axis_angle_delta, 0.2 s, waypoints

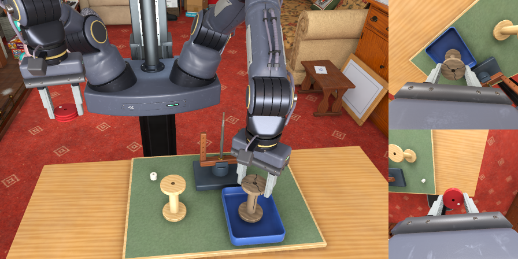R 478 -185 258, 0 0 -100, 12 -99 0, 47. L 612 213 120, 0 0 -100, -69 -73 0, 55. Base. Camera 1091 20 642, -80 10 -60, 12 99 0

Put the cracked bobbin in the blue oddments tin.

right position: 0.0 -0.1 -0.1; gripper: 3.8
left position: 0.0 0.0 -0.6; rotation: -0.71 -0.65 0.27 0.2; gripper: 4.6
base: 0.1 0.0 0.0
